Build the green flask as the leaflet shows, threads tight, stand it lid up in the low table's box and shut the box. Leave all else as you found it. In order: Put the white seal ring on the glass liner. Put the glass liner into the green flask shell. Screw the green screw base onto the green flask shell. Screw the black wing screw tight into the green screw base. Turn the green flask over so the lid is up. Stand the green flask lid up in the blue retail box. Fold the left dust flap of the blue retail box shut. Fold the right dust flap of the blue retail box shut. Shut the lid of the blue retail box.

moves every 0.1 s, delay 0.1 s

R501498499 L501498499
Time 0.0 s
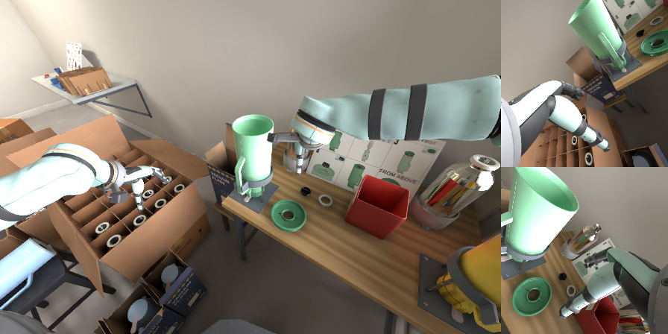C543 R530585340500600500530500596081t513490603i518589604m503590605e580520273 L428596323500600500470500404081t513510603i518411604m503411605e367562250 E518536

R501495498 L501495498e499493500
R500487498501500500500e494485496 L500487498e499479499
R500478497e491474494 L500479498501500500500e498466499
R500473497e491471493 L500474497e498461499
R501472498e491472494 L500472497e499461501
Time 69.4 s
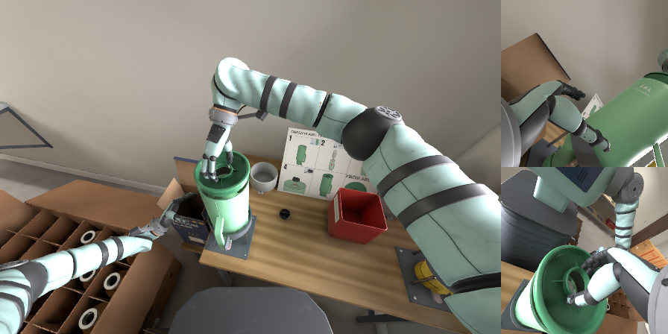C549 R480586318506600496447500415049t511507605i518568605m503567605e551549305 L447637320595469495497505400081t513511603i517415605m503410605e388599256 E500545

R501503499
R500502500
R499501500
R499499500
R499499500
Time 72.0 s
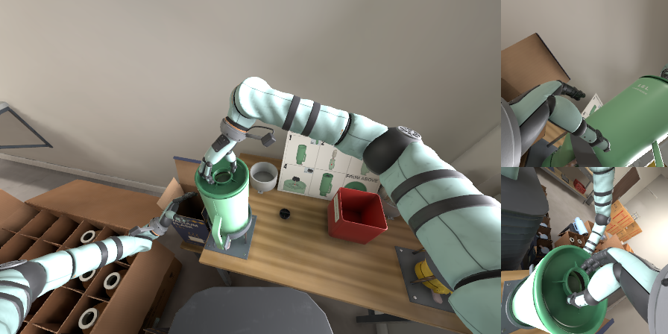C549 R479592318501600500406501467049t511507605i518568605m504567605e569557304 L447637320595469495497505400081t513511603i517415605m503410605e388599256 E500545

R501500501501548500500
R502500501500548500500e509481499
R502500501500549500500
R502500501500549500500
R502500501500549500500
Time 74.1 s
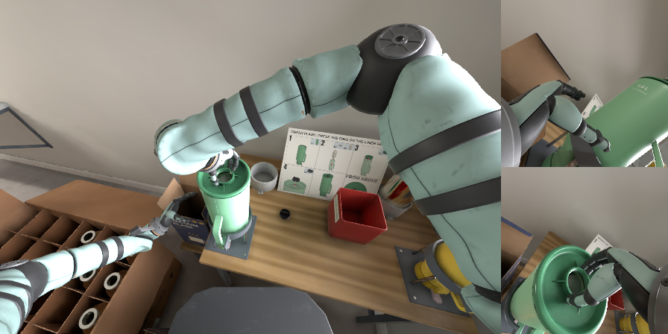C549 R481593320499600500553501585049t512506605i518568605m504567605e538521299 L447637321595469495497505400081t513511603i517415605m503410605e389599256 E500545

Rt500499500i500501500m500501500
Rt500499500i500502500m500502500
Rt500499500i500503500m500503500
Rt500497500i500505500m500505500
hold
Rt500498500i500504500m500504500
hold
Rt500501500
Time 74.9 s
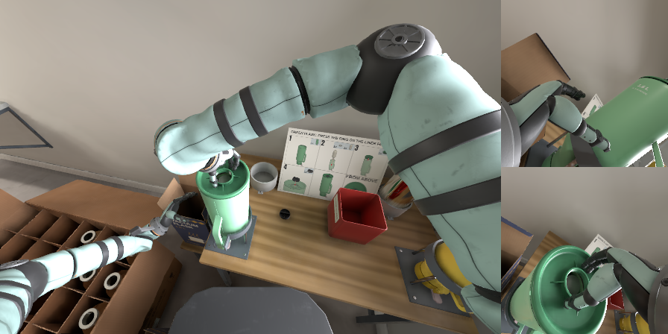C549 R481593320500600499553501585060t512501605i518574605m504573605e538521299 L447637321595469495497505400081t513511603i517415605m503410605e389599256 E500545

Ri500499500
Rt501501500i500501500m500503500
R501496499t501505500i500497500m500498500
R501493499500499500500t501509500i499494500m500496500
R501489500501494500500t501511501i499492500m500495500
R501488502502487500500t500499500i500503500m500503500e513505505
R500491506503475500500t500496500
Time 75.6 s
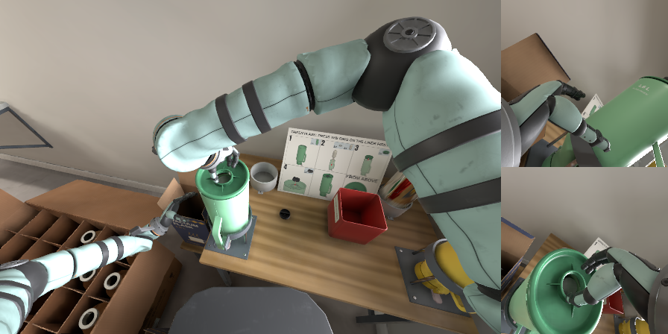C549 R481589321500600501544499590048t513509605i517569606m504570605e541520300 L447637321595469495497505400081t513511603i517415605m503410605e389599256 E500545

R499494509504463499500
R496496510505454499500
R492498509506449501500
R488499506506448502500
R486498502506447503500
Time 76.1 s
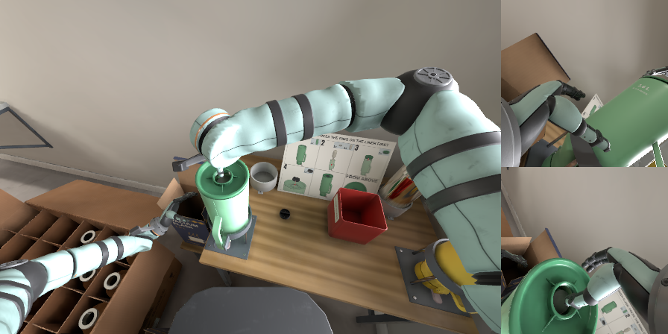C549 R477588325497600508471492595059t513504605i518575605m504575605e558534305 L447637321595469496497505400081t513511603i517415605m503410605e388599256 E500545

R485498496504447504500
R487499491502447503500
R491499487501447503500
R494499484500447503500
R498498482500447502500
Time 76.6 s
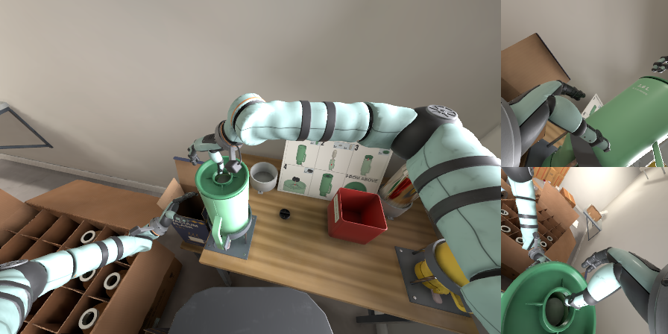C549 R470588322487599504404486526059t513504605i518575605m504575605e571548305 L447637321595469496497505400081t513511603i517415605m503410605e388599256 E500545

R501498480499447501500
R504498480498446501500
R507498481498447501500
R510498483499449501500
R512498485499454500500
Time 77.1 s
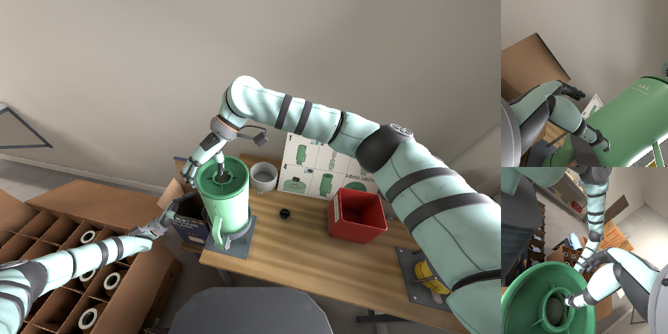C549 R473587311489599489433485428059t513504605i518575605m504575605e557557305 L447637321595469496497505400081t513511603i517415605m503410605e388599256 E500545

R510498489499465500500e470497499
R507498493500477499500e478503497
R505498496500488499500
R502499497
R501499498
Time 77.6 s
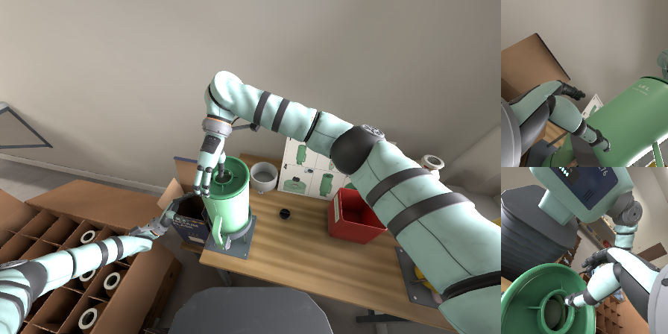C549 R476587308494599485465484408059t513504605i518575605m504575605e548557304 L447637321595469495497505400081t513511603i517415605m503410605e388599256 E500545

hold
hold
R500501498
R500503498
R500506498
R501508498
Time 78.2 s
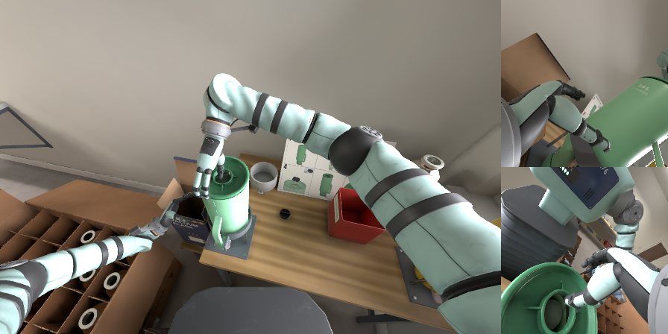C549 R475589308494599485465484408059t513504605i518575605m504575605e547558304 L447637321595469495497505400081t513511603i517415605m503410605e388599256 E500545

R501507498
R501505498
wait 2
R501499499
hold
Rt500501500i500498500m500497501
Rt500504500i500495500m500495501
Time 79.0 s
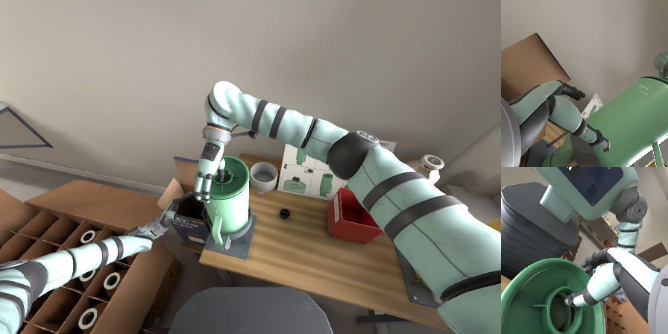C549 R475592308494599485464484408059t513504605i518575605m504575605e547560304 L447637321595469496497505400081t513511603i517415605m503410605e388599256 E500545

Rm500495500
Ri500495500m500495500
Rt500503500i500495500m500495500
Rt499503500i500495500m500495500
Rt499504500i500495500m500495500
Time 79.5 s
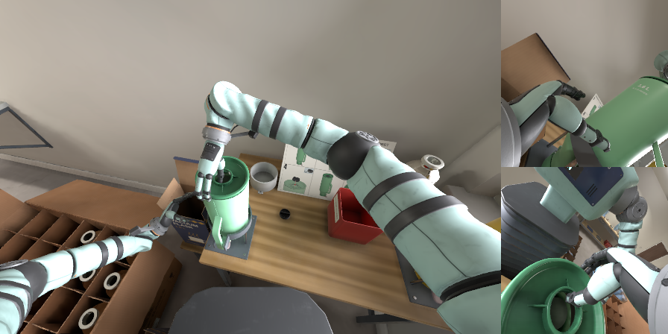C549 R475592308494599485464484408047t513508605i518568605m504567606e547560304 L447637321595469495497505400081t513511603i517415605m503410605e388599256 E500545

Rt500504500i500501500m500495500
Rt500499500i500501500m500495500
Rt501513498i500490498m500496498
Rt502529494i499480496m500491497
Rt503541486i499474492m500487495
Rt503539487i499475493
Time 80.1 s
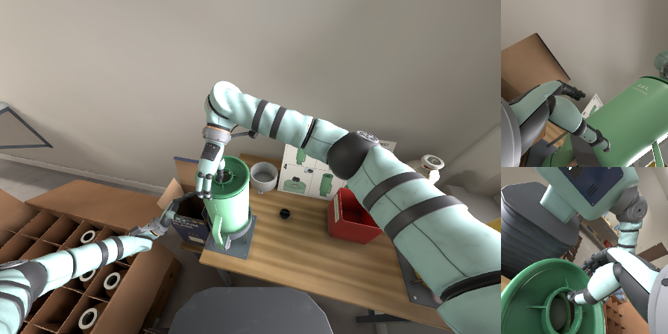C549 R475592308495599486464485408039t513512604i517565605m503564605e547560304 L447637321595469495497505400081t513511603i517415605m503410605e388599256 E500545

Rt503540485i500473491m500484495
Rt503539486
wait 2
R498498500500507500500
R495498502500517500500
R492499505500530500500
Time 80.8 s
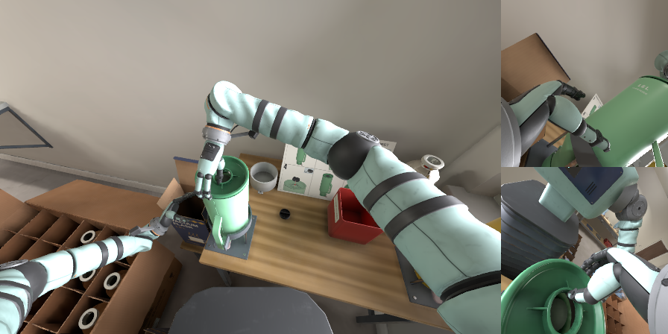C549 R475592308494599486460485409039t513512605i519564605m503563605e548560304 L447637321595469496497505400081t513511603i517415605m503410605e388599256 E500545

R490499509500541501500
R490499513500548501500
R492499516500551501500
R495499517500552502500
R498500518500552502500e525492499
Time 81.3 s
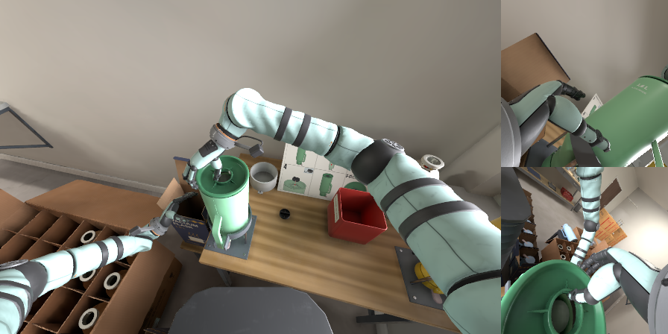C549 R468592315487599496405486472039t512512605i519564605m503563605e565563304 L447637321595469495497505400081t513511603i517415605m503410605e388599256 E500545

R503500518501552501500e517489500
R506499517501551501500e507489501
R509500517501552501500e498492502
R512500515501553501500e488495502
R515500512501552501500e481493503
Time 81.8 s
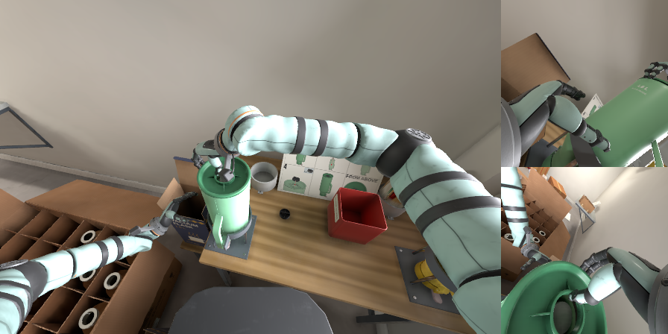C549 R471592326489599509424486563039t511512605i519564605m503563605e567558305 L447637321595469496497505400081t513511603i517415605m503410605e388599256 E500545

R518500509501552500500
R520500506501553499500
R520500503501552499500t507540485i498474492
R519499498502550499500e461466499
R516500494501546498500e460447495
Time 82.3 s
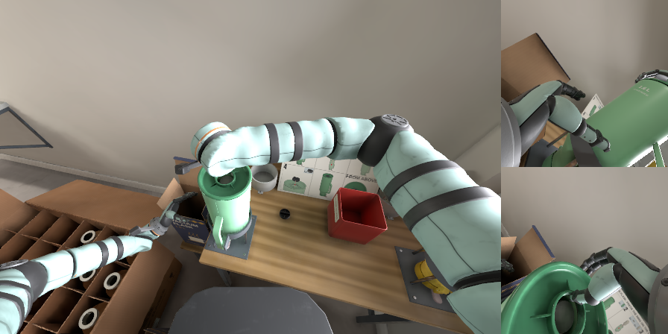C549 R481592330500599514510486599039t510512604i519563605m503564605e551547306 L447637321595469496497505400081t513511603i517415605m503410605e388599256 E500545

R513500493500535498500e456423484 Le500501500
R510499495501524498500t509540485e458424475
R507498498501513499500e472456480
hold
hold
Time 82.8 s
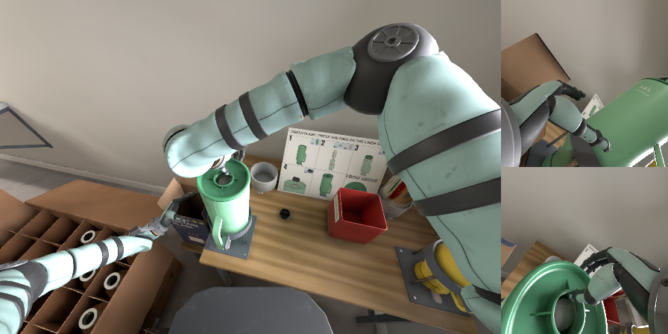C549 R486593328508599513553484583039t512513604i519564605m503564605e537520298 L447637321595469495497505400081t513511603i517415605m503410605e389599256 E500545

hold
hold
R501498499
Rt505533490i498478494m501487496
Rt502513498i499491499m500495499
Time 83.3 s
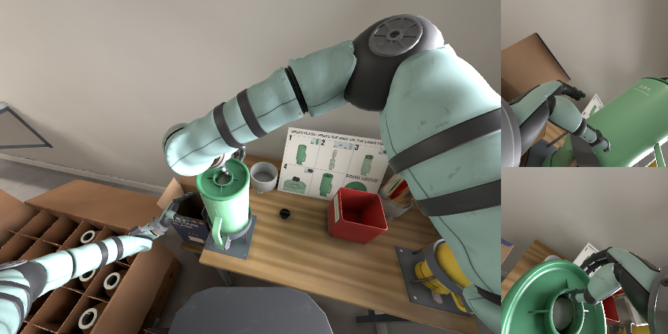C549 R486592328509599513553485583039t513512605i519564605m503564605e536519297 L447637321595469496497505400081t513511603i517415605m503410605e388599256 E500545

Rt500499500i500501500m500501500
Rt500499500m499501500
Rt500499500i500502500m500502500
Rt501499500i500502500m500502500
Rt501496500i500505500m500505500
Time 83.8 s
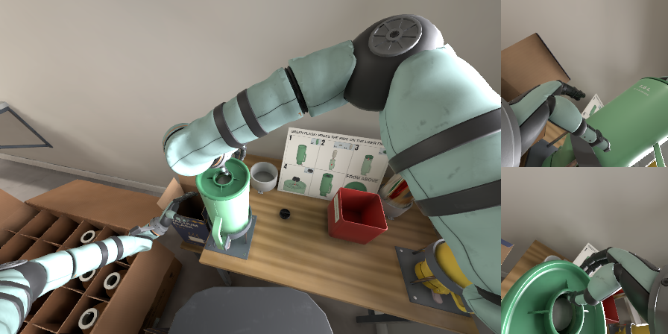C549 R486592328509599513553484583045t512509605i519566605m504566606e536519297 L447637321595469496497505400081t513511603i517415605m503410605e388599256 E500545

Rt500492500i500510500m500510500
Rt500494500i499509500m500508500
Rt500497500i499504500m500504500
Rt500501500i499499500
R499499499500494500500
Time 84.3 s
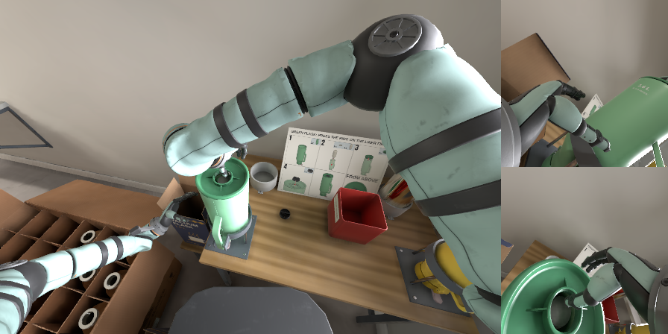C549 R486592328509599513553484583059t513503605i518575605m504574606e536519297 L447637321595469496497505400081t513511603i517415605m503410605e388599256 E500545

R496499500500485500500
R491498502500472500500
R488499503500461501500
R486499501500453501500
R484499499500449501500
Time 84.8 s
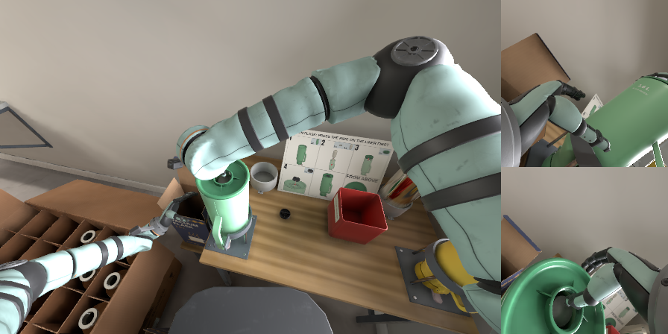C549 R480592329501599515498485599058t513504605i518574605m504574606e551527303 L447637321595469495497505400081t513511603i517415605m503410605e388599256 E500545

R483499495500448501500
R484499491500448501500e537521502
R486499488500447501500
R489499485500447501500
R493498485500451501500
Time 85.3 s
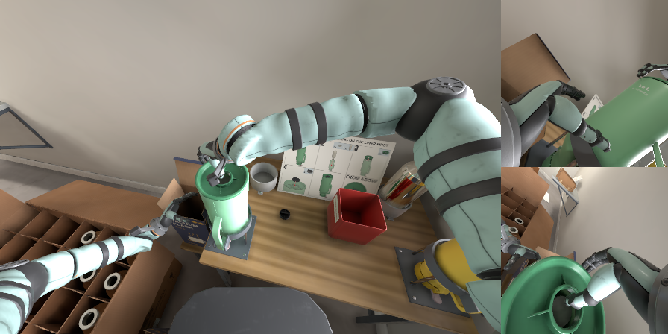C549 R471594325490599510422486561058t513504605i518574605m504574606e565537305 L447638321595469496497505400081t513511603i517415605m503410605e388599256 E500545

R495497486499456502500e505511501
R497498486499457501500e502536503
R500498483499453501500
R504497480498448501500
R507498480498447501500
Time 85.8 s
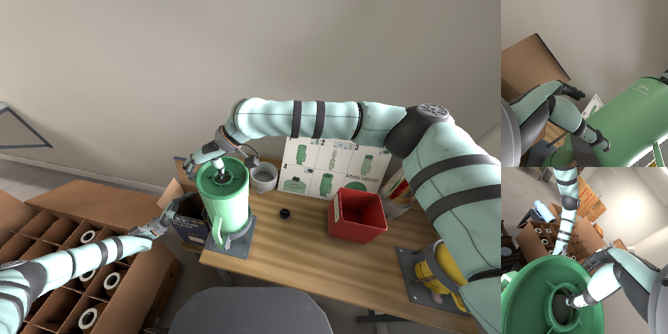C549 R470593315487599497406486469058t513504605i518574605m504574606e566551305 L447637321595469496497505400081t513511603i517415605m503410605e388599256 E500545

R509498482498448501500
R511498484499451500500e461512499
R511498487499458500500e464510497
R509498492499470500500e473506497
R506499495500482500500
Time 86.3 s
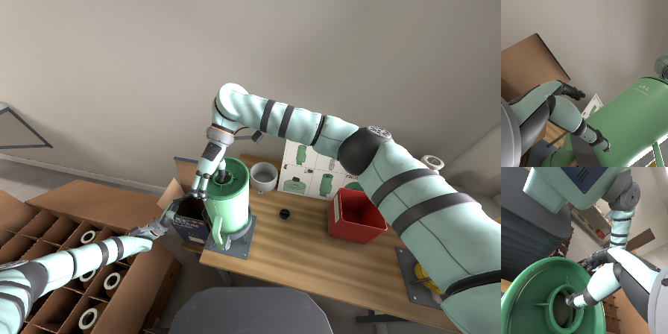C549 R475593309493599486458485410058t513504605i518574605m504574606e550558304 L447637321595469495497505400081t513511603i517415605m503410605e389599256 E500545

hold
R502498498500498499500
hold
hold
hold
hold
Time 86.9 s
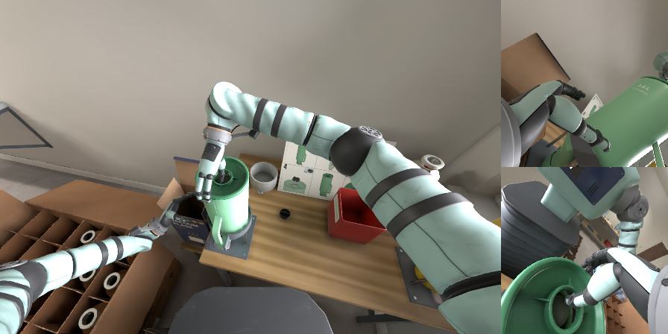C549 R476593308495599486464485408058t513504605i518574605m504574606e548558304 L447637321595469495497505400081t513511603i517415605m503410605e388599256 E500545

R500499498
hold
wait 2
Rt500504500i500495500m500495500
hold
Rt500504500i500495500m500495500
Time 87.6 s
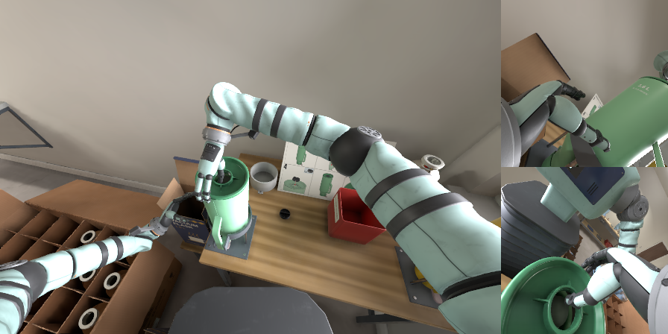C549 R475593308495599486464485408054t513506605i518572605m504572606e548558304 L447637321595469495497505400081t513511603i517415605m503410605e388599256 E500545

Rt500504500i500495500m500495500
Rt500504500i500495500m500494500
Rt500504500i500498500m500494500
Rt500504500i500501500m500494500
Rt500506499i500496499m500498499
Rt501521496i499485497m500493497
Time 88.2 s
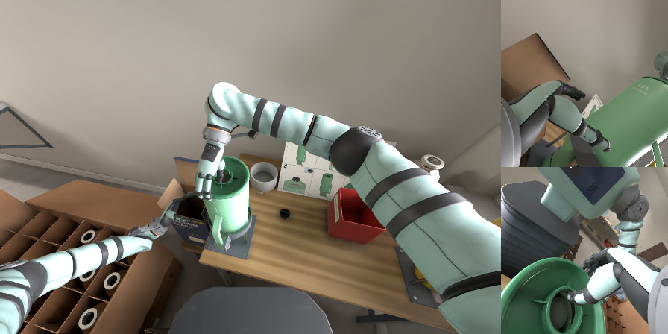C549 R475593308495599486464485408043t513510605i518567605m504565606e548558304 L447637321595469495497505400081t513511603i517415605m503410605e388599256 E500545

Rt503535490i499476494m500488496
Rt503539487i499474493m500485496
Rt504539485i499473492m501484495
Rt504539485m501484495
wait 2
R499498500500508500500
R496498501500517500500
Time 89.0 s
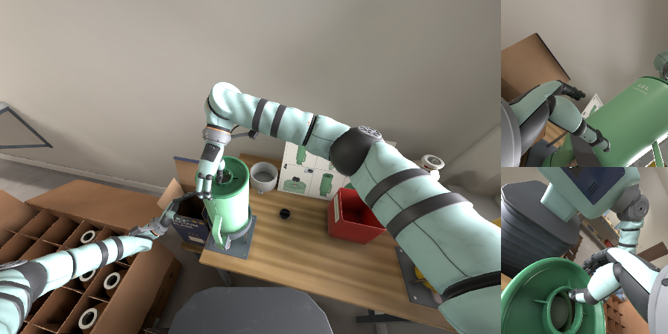C549 R475593308495599486464485408039t513513604i518564605m503564605e548558304 L447637321595469496497505400081t513511603i517415605m503410605e388599256 E500545

R493499504500528501500
R490499508500539501500
R490499512500545501500
R492499514500548501500
R495499516500549501500
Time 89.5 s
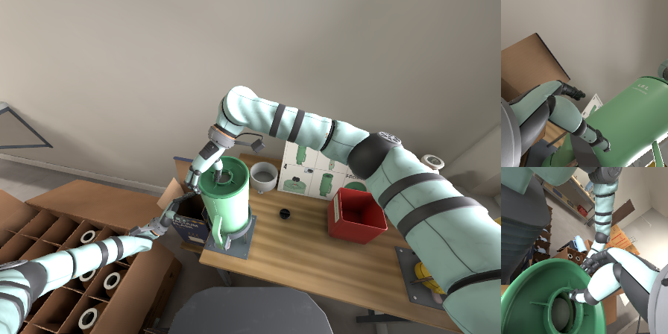C549 R470593312489599492419486443039t512513604i518564605m504564605e559561304 L447637321595469495497505400081t513511603i517415605m503410605e388599256 E500545

R498499517501549502500
R501499517501549502500
R504499516500549501500
R507499515500549501500
R510499515501549501500
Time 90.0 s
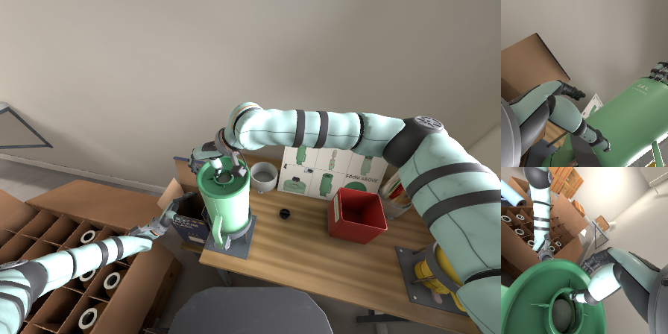C549 R469593322487599505406486530039t511513604i518564605m504564605e570552305 L447637321595469495497505400081t513511603i517415605m503410605e388599256 E500545

R512499513502547501500t507539485
R513498510502544501500
R511498506502533500500
R508498503502522500500
R505498501501512500500
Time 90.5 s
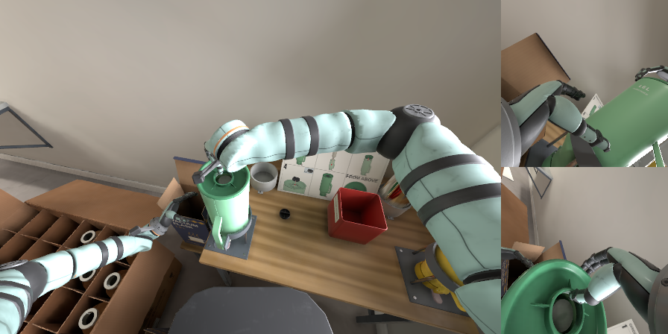C549 R475593329493599514459484590039t511513604i519564605m504564605e562547306 L447637321595469495497505400081t513511603i517415605m503410605e388599256 E500545

hold
hold
hold
hold
R502498500501503500500t508540485
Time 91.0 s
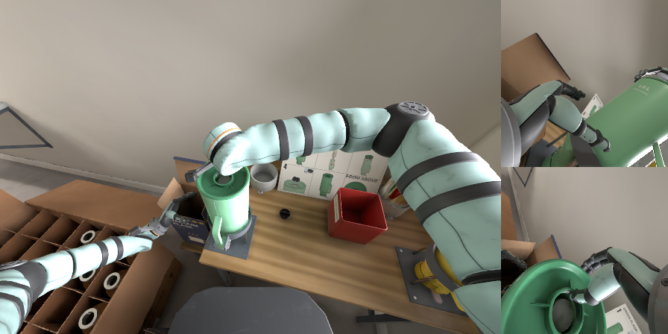C549 R475593329495599515465484593039t512513604i518564605m504564605e561547306 L447637321595469496497505400081t513511603i517415605m503410605e388599256 E500545

R503498500501505500500
R504498500501508500500
R505498500501512500500
R506498500501514500500
R505497499501514500500
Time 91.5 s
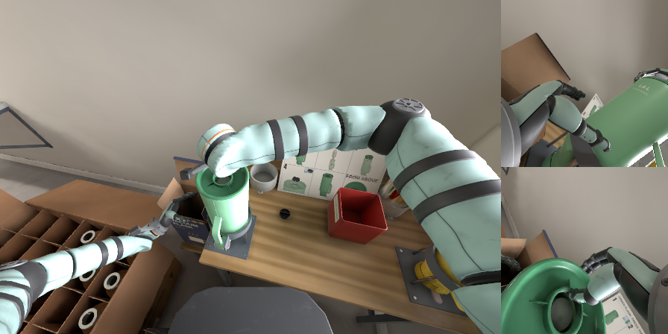C549 R477593330497599515479484597039t513513604i518564605m504564605e558545306 L447637321595469496497505400081t513511603i517415605m503410605e388599256 E500545

R504498499501511501500
R503498499501507501500
R503498499501505500500
R503498499501505500500
R503498499501505500500
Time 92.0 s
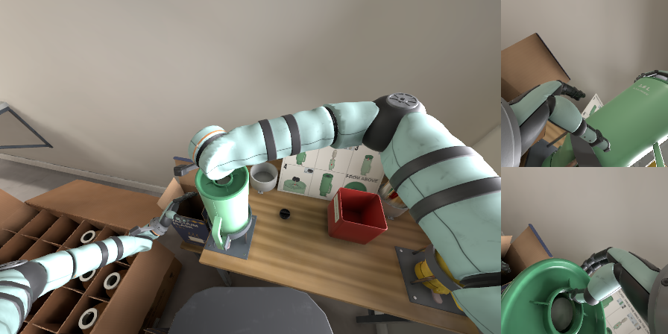C549 R479593330499599516496484599039t513513604i519564605m504564605e555543306 L447637321595469496497505400081t513511603i517415605m503410605e388599256 E500545

R503498499501506500500
R504498499501510500500
R506498499501513500500
R506498498501514500500
R506498498501514500500
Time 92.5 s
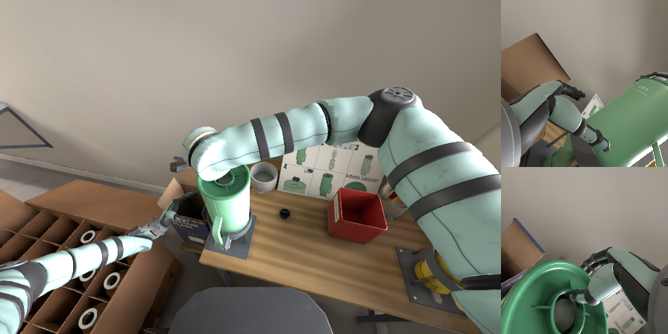C549 R481593330502599516511484598039t510513604i519564605m504564605e552540305 L447637321595469496497505400081t513511603i517415605m503410605e388599256 E500545

R505498498501512500500
R503497499501508500500t512540485
R503498499500506500500
R503498498500506500500
R503498498501506500500
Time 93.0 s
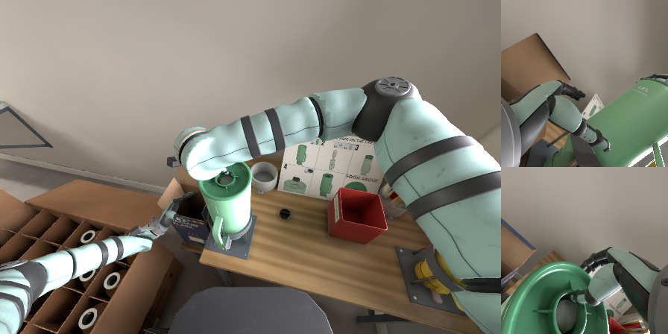C549 R483593330505599515527484595039t509513604i519564605m504565606e548537304 L447637321595469496497505400081t513511603i517415605m503410605e388599256 E500545

R501499499500498500500t514540484
hold
hold
hold
hold
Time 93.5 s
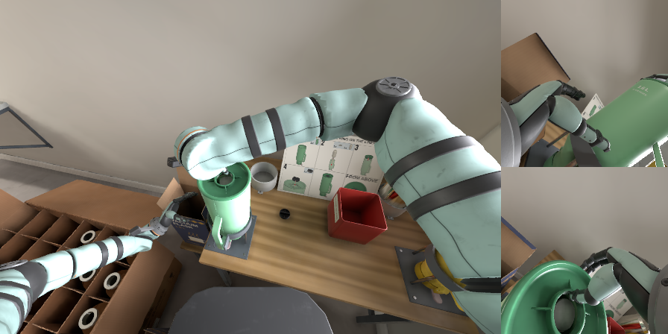C549 R482593330504599515525485596039t510513604i519564605m504564605e548537305 L447637321595469496497505400081t513511603i517415605m503410605e388599256 E500545

R499498500501507500500t514540484
R498498500501512501500
R498498500501514501500
R498498501500515500500t517541484m499483495
R498499501500515500500
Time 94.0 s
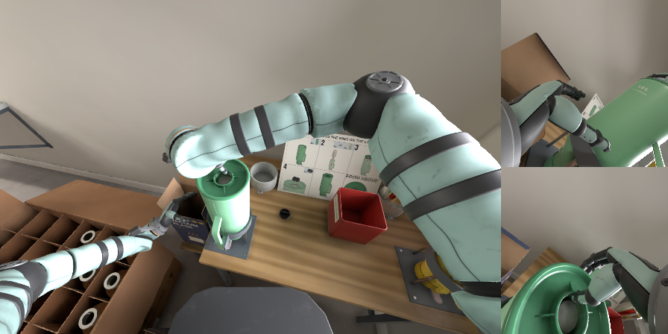C549 R482593330507599513540485590038t506513604i520563605m505565606e541533303 L447637321595469496497505400081t513511603i517415605m503410605e388599256 E500545

R498499501501514500500t521541483e477483491
R498499500501515500500e473475486
R498498500501515501500e473476485
R498498501500510501500
hold
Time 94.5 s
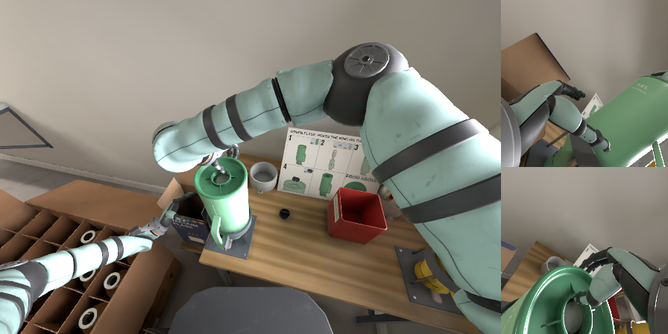C549 R481593331510599513556484581038t503514603i520562605m504566606e532525299 L447637321595469495497505400081t513511603i517415605m503410605e388599256 E500545

hold
hold
Ri496474491m499481494
R500499499
R500499499501504501500e492496496
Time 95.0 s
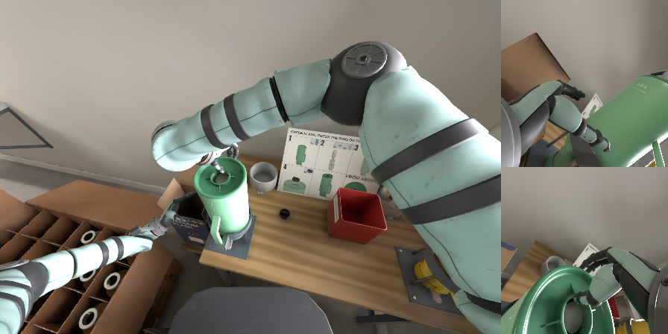C549 R481593331510599512557485581038t502514603i519562605m504565606e531524298 L447637321595469495497505400081t513511603i517415605m503410605e388599256 E500545

R500499499501507501500
R500499499500509500500e486494492
R500499499500510500500e484492490
R500499499500510501500e485492490
R500499499500509501500
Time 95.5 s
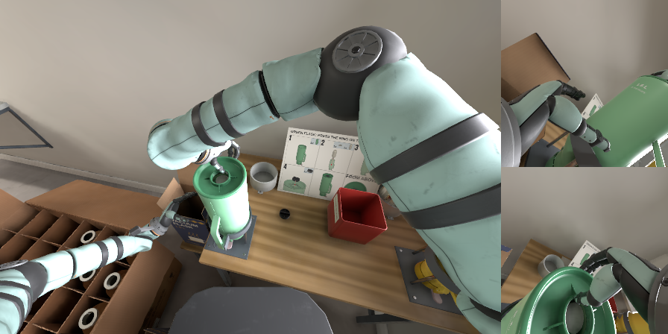C549 R481593331511599512563484576038t500514603i519562605m503566606e527520295 L447637321595469496497505400081t513511603i517415605m503410605e388599256 E500545

R500499499500508501500
R500499499i498476492
hold
hold
R501499499500500500500
hold
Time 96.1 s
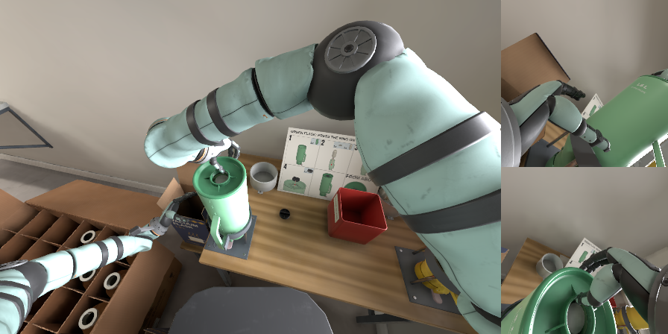C549 R481593331511599511566484573037t499514603i519562605m504566606e525519293 L447637321595469495497505400081t513511603i517415605m503410605e388599256 E500545

hold
hold
R500499499500502501500t516527495i498485496m499488497
R500499499500500501500t503505501i499497500m500498500
R500499499500494501500t500499500i500501500m500501500
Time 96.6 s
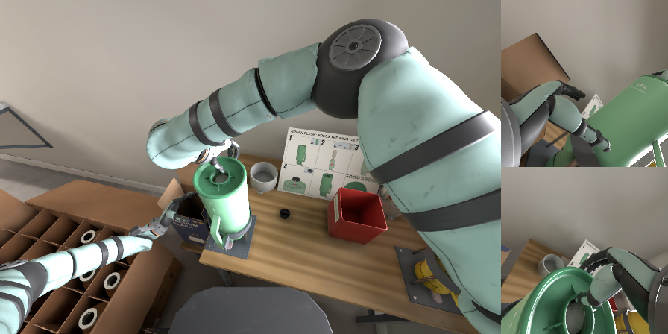C549 R481593331511599512562484576038t499514603i519562605m503566606e526519294 L447637321595469496497505400081t513511603i517415605m503410605e388599256 E500545

R500499498500488501500t501499500i500502500m500502500
R502499498500488501500t501499499i500502500m500502500
R502499499500491501500t501498499i500502500m500502500
R502499499500495500500t504493500i500507500m500506500
R501498499500499500500t509491501i499510500m500509499
